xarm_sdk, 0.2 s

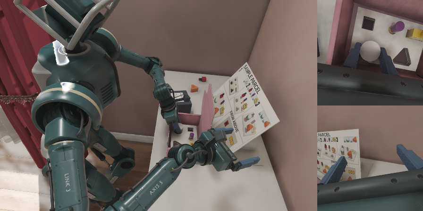R 556 -250 268, 92 34 -17, 35 -94 0, 110. L 418 38 48, 43 -5 -90, -11 -99 0, 40. Base. Camera 272 -660 764, 5 76 -65, 100 -2 5
right.set_servo_cartesian([556.5, -250.5, 268.4, 178.5, -80.3, 21.9])
right.set_gripper_position(850)
left.set_servo_cartesian([418.3, 38.1, 47.7, 180.0, -25.3, -6.2])
left.set_gripper_position(311)
base.move(0.0, 0.0, 0.0)

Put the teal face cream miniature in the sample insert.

left.set_servo_cartesian([419.1, 37.7, 40.5, 180.0, -25.3, -6.2])
left.set_gripper_position(243)
base.move(-0.1, 0.0, 0.0)
